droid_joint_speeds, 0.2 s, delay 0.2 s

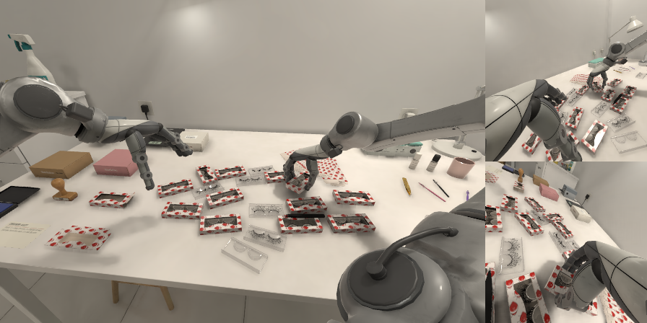R joints 48 127 -81 113 -36 25 142, 423 -532 795, -1 11 -99, 99 12 0, 48, tips 13 18 134, 25 81 135, 6 82 135, -11 82 131. L joints 83 27 -48 81 -78 65 -169, 529 -175 947, -35 -32 -88, -46 88 -14, 104, tips 9 10 133, 25 -113 135, 6 -113 135, -11 -113 131. Torso joints 468. Camera 124 -59 1190, 67 -54 -51, -63 -78 0

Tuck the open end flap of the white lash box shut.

[0.00, -0.04, -0.06, 0.00, 0.03, -0.07, -0.06, 0.68, 0.000, 0.000, 0.000, 0.000, 0.000, 0.000, 0.000, 0.000, 0.000, 0.000, 0.000, 0.000, 0.00, 0.00, 0.00, 0.00, 0.00, 0.00, 0.00, 0.00, 0.000, 0.000, 0.000, 0.000, 0.000, 0.000, 0.000, 0.000, 0.000, 0.000, 0.000, 0.000, 0.000]
